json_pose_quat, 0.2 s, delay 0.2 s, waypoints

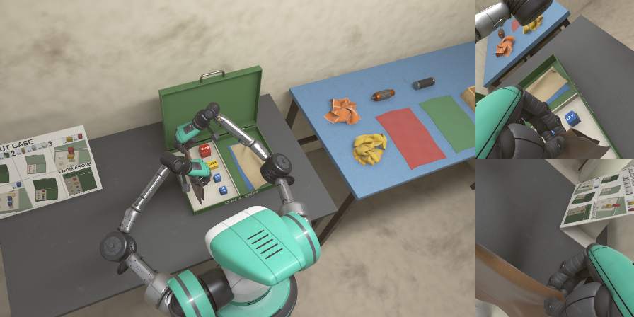R 616 -93 198, 0 0 -100, 20 98 0, 0, tips 15 44 122, 21 55 125, 4 55 124, -13 52 122, -27 54 110. L 440 -60 217, 0 -2 -100, 17 99 -2, 0, tips 16 -45 122, 21 -58 126, 4 -55 124, -12 -52 122, -28 -53 109. Base. Camera -221 384 1637, 41 -37 -83, -53 -84 12
{"right": {"position": [0.616, -0.093, 0.198], "rotation": [0.002, -0.099, -0.995, 0.000], "gripper": 0.000, "thumb": [0.015, 0.044, 0.122], "index": [0.021, 0.055, 0.125], "middle": [0.004, 0.055, 0.124], "ring": [-0.013, 0.052, 0.122], "little": [-0.027, 0.054, 0.110]}, "left": {"position": [0.440, -0.060, 0.217], "rotation": [0.001, 0.084, 0.996, -0.009], "gripper": 0.000, "thumb": [0.016, -0.045, 0.122], "index": [0.021, -0.058, 0.126], "middle": [0.004, -0.055, 0.124], "ring": [-0.012, -0.052, 0.122], "little": [-0.028, -0.053, 0.109]}, "base": [0.000, 0.000, 0.000]}

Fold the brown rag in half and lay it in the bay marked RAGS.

{"right": {"position": [0.617, -0.092, 0.197], "thumb": [0.016, 0.053, 0.118], "index": [0.021, 0.048, 0.122], "middle": [0.004, 0.055, 0.123], "ring": [-0.013, 0.053, 0.122]}, "left": {"position": [0.441, -0.059, 0.217], "rotation": [-0.004, 0.084, 0.996, -0.003], "thumb": [0.017, -0.054, 0.119], "index": [0.021, -0.048, 0.122], "middle": [0.005, -0.054, 0.123], "ring": [-0.012, -0.052, 0.121]}, "base": [-0.013, -0.099, -0.001]}
